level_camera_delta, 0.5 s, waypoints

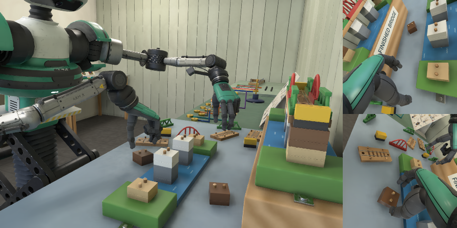R -80 264 730, 1 100 0, 76 -1 65, 59, tips 15 9 125, 24 83 126, 6 84 125, -10 40 66, -21 39 59. L 175 224 825, 2 100 0, -23 0 97, 73, tips 15 -3 125, 24 -90 126, 7 -91 125, -10 -40 66, -22 -39 59. Base. Camera 331, 1 23 97, 100 -2 0

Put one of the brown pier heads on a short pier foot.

R500500500500500500501t500500500i500500500m500500500r500500499l500500500 L617539608500435500499t500500500i500500500m500500500r500500500l500499500 B500500500
